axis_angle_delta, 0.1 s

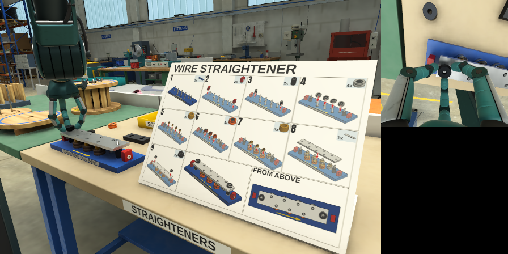R 68 451 74, 0 -1 -100, 17 -98 1, 32, tips 0 -23 153, 21 12 153, -21 12 153. Base. Camera 79 -476 295, 40 87 -28, 90 -43 -5

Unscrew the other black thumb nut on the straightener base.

position: 0.1 0.0 0.0; rotation: -0.02 0.00 1.00 0.5; gripper: 2.3; thumb: 0.0 0.5 0.0; index: -0.5 -0.3 0.0; middle: 0.5 -0.3 0.0
base: 0.0 0.0 0.0
